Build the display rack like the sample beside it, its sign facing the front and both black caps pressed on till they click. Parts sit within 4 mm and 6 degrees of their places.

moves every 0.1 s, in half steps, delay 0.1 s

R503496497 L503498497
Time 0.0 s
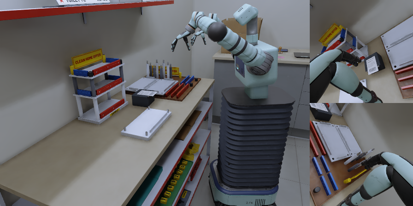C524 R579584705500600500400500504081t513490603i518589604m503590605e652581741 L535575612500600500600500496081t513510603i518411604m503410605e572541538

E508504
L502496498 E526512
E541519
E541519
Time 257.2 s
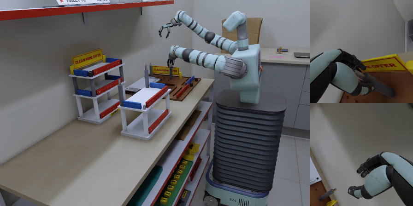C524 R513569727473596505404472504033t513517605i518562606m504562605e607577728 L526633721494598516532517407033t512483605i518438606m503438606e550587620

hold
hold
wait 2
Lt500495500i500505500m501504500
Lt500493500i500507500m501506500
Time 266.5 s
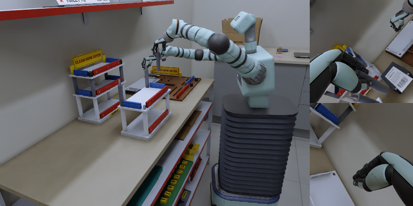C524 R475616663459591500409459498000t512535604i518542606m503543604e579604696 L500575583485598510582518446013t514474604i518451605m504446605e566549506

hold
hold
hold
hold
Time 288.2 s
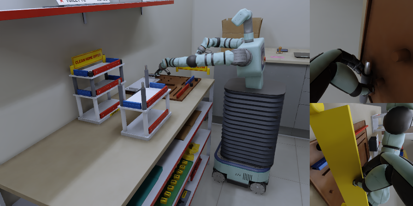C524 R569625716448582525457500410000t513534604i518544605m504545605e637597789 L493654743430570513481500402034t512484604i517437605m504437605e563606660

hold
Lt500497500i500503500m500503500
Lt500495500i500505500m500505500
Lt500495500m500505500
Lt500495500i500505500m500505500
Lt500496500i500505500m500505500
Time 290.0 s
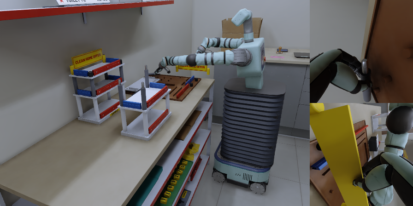C524 R569625716448582525457500410000t513534604i518544605m504545605e637597789 L493649743430570513481500402016t513475604i517447605m503447605e562602658

R443500524498498501500 L522432465509486470500
R422500533498496501500 L527456453514480458500
R412500539496498502500 L526468447517478452500
R410500540496498502500 L528470446516478450500
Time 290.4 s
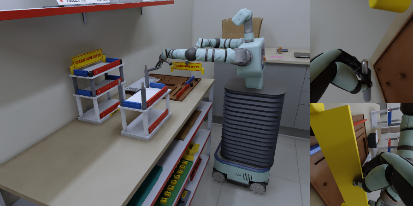C524 R556625722447582523459499409000t513534604i518544605m504545605e635599787 L497636736445583512493509401016t513476604i517447605m503447605e558591648

R411500541497498504500 L529472448514478451500
R413498540497498504500 L529470448516478450500
R413498540497498504500 L528472446516478450500e498488451
R412498539497498504500 L528474446514478451500
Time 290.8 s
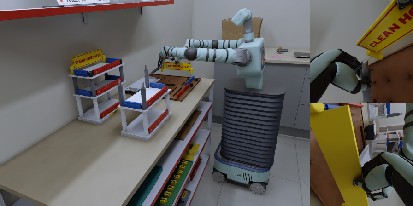C524 R535626731447582519460496408000t513534604i518544605m504545605e629601780 L503631725476596516515520403016t513476604i517447605m503447605e557587635

R417506536497498504500 L528472446514478451500
R429516532497498504500 L528474446517478452500
R462524518 L528476446517476452500
R493528504 L528474446516478450500
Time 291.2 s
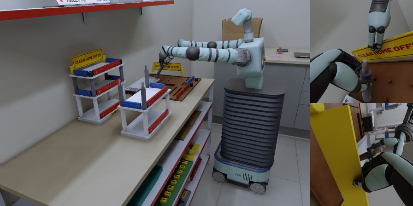C524 R516629739445582516462493408000t513534604i518544605m504545605e619602764 L510626714508596526539521411016t513476604i517447605m503447605e558584622

R505516502t507539472i497470479 L531474449514478451500e509512450
L531476449514478451500e512524446
L529478448515478453500e511532449
L525480450515480456500e513534452
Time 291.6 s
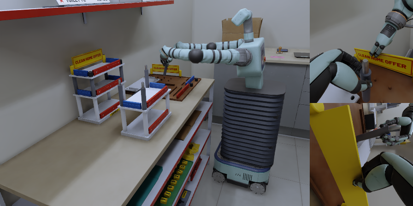C524 R515633740445582516462493408000t513534604i518544605m504545605e618604762 L517621702536584541561513422016t513476604i517447605m503447605e560586608

L520484462512484464500e512526464
L515488474507490476500e510516476
L511492487504496486500e502512492
hold
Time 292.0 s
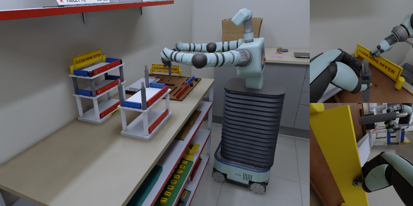C524 R515633739445582516462493408000t513534604i518544605m504545605e618604762 L521617694550568553572501431016t513476604i517447605m503447605e564590598

L504496503
hold
hold
hold
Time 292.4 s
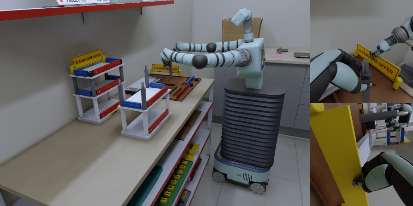C524 R515633740445582516462493408000t513534604i518544605m504545605e618604762 L521617694552566554572500431016t513476604i517447605m503447605e564591598

R507496501 L503496501
R510494501
L504496503
L504496503
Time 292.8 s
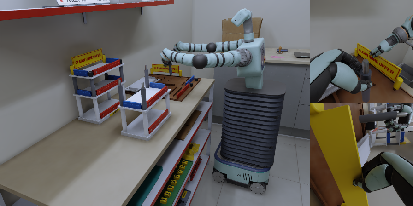C524 R515633740445582516462493408000t513534604i518544605m504545605e619604763 L521617694552566554572500431016t513476604i517447605m503447605e564591598

hold
hold
R504498500
R503502501498502501500
R501504502496504502500
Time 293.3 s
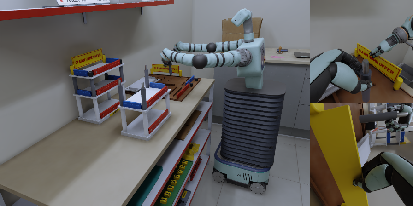C524 R515634740445582516462493408000t513534604i518544605m504545605e619604763 L521617694552566554572500431016t513476604i517447605m503447605e564591598

R503504501
R505504502
R505504502
R504504500
